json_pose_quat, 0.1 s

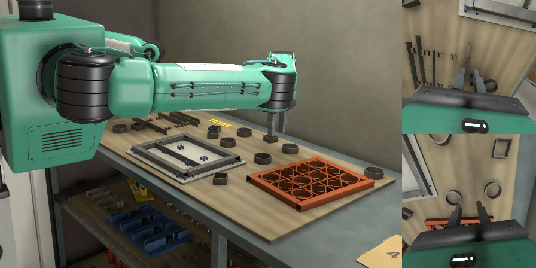R 730 -31 961, -1 0 -100, 99 13 -1, 36. L 520 387 953, 0 0 -100, -99 -13 0, 20. Base. Camera -190 -1064 1422, 50 80 -33, 85 -53 1
{"right": {"position": [0.730, -0.031, 0.961], "rotation": [0.003, -0.659, -0.752, 0.002], "gripper": 0.036}, "left": {"position": [0.520, 0.387, 0.953], "rotation": [0.000, 0.751, -0.660, 0.002], "gripper": 0.020}, "base": [0.000, 0.000, 0.000]}

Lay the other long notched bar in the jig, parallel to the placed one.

{"right": {"rotation": [0.002, -0.659, -0.752, 0.002]}, "left": {"position": [0.526, 0.407, 0.946], "rotation": [-0.002, 0.751, -0.660, 0.001]}}
